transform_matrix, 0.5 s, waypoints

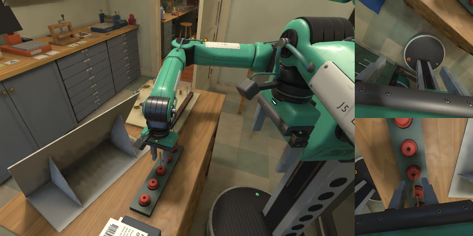R 568 33 93, 0 0 -100, 91 -42 0, 32. L 333 209 329, 0 0 -100, 0 -100 0, 110. Base. Camera 556 487 614, -8 -80 -60, -100 7 3
right matrix: 0.423 0.906 -0.003 0.568 0.906 -0.423 0.005 0.033 0.003 -0.004 -1.000 0.093; gripper: 0.032
left matrix: 1.000 0.000 -0.002 0.333 0.000 -1.000 0.001 0.209 -0.002 -0.001 -1.000 0.329; gripper: 0.110
base: 0.000 0.000 0.000

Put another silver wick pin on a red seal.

right matrix: 0.422 0.906 -0.002 0.567 0.906 -0.422 0.005 0.031 0.003 -0.004 -1.000 0.142
left matrix: 1.000 0.000 -0.001 0.332 0.000 -1.000 0.002 0.209 -0.001 -0.002 -1.000 0.330
